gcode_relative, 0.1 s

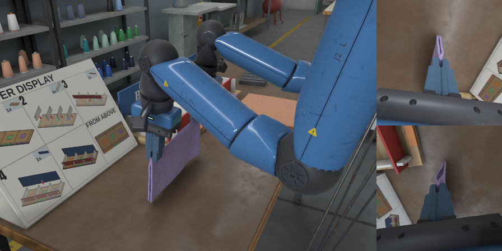R 478 -107 141, 14 8 -99, -99 -2 -14, 4. L 473 112 141, 14 -7 -99, 99 2 14, 4. Base. Camera 105 651 527, 42 -80 -44, -89 -46 -1

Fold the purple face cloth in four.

T1 G91 G1 X-11.1 Y-0.2 Z-8.5 A-0.1 B-1.3 C0.0 S1.2
T2 G91 G1 X-11.0 Y-0.4 Z-8.3 A0.1 B-1.4 C0.0 S0.7
